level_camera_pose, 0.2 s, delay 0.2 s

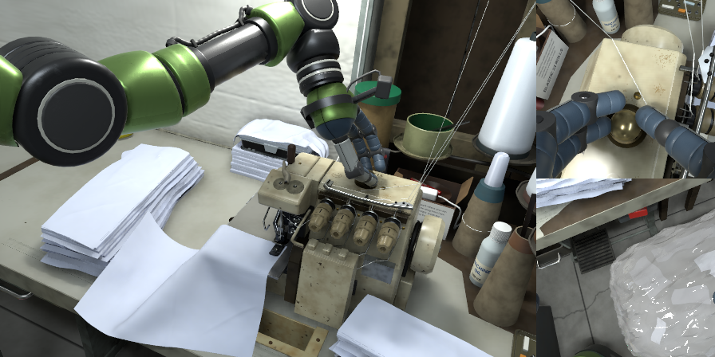R 145 412 115, 25 82 51, 77 15 -62, 126, tips 0 -75 146, 12 74 147, -12 74 147. L 162 334 568, 57 82 -1, -26 17 -95, 12, tips 0 16 145, 12 -9 144, -12 -17 146. Camera 569, 2 53 85, 100 -3 0
R536603279525582551577515438126t500500500i500500500m500500500 L541584392557582499474517405012t500500500i500500500m500500500

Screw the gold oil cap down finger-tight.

L540584392557582497471517406020t500504500i500496500m500496500
